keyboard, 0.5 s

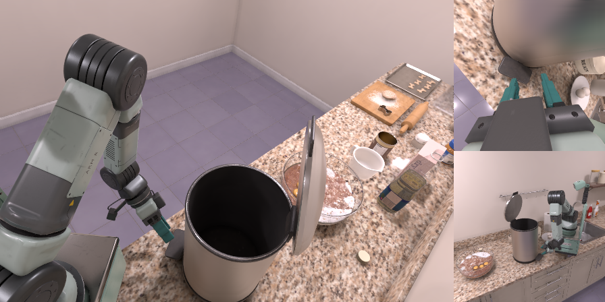R -76 762 367, 55 76 -35, 29 -57 -77, 47. Camera 880, 10 73 68, 99 -13 0

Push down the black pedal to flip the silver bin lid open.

> a46 r52 s10 z46
